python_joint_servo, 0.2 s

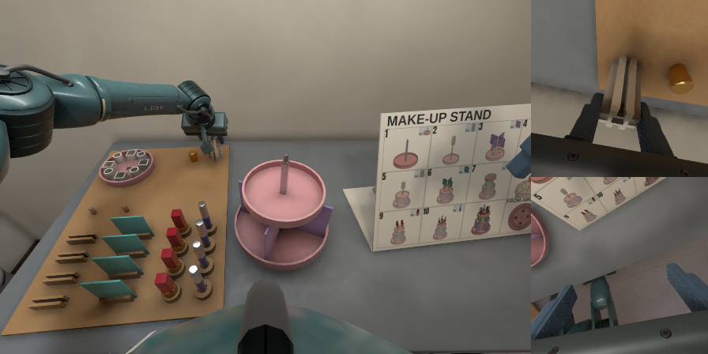R joints 137 80 -102 121 -64 115 -125, 302 -351 320, -1 -1 -100, -16 -99 1, 110. L joints 96 16 -124 56 -88 43 46, 700 158 74, 50 -1 -87, 1 100 0, 40. Torso joints 318. Base. Camera 111 0 499, 71 0 -70, 0 -100 0
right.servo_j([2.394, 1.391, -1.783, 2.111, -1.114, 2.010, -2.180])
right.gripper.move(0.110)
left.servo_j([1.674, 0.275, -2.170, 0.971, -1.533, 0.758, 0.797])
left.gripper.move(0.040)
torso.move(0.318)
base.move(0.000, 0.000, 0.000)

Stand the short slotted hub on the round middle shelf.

left.servo_j([1.674, 0.275, -2.170, 0.971, -1.534, 0.758, 0.797])
left.gripper.move(0.030)
